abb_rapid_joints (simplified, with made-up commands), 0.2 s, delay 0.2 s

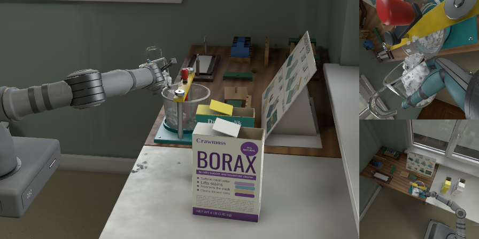R joints -6 77 71 76 -13 27 98, 372 546 191, -36 92 16, 14 22 -96, 81, tips 11 -11 103, 17 84 105, 2 81 106. Torso joints 540. Base. Camera 744 -1123 821, -15 89 -42, 99 16 -1
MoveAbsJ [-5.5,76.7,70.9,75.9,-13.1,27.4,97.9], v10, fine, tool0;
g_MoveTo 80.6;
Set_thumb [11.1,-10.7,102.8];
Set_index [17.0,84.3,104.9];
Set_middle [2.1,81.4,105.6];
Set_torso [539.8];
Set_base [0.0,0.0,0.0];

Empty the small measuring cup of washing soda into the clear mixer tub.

MoveAbsJ [-6.8,81.0,73.4,68.2,-8.2,36.8,101.7], v200, fine, tool0;
g_MoveTo 66.4;
Set_thumb [13.6,34.0,104.6];
Set_index [16.6,55.0,106.1];
Set_middle [3.3,56.8,102.3];
Set_base [0.0,-0.1,0.0];
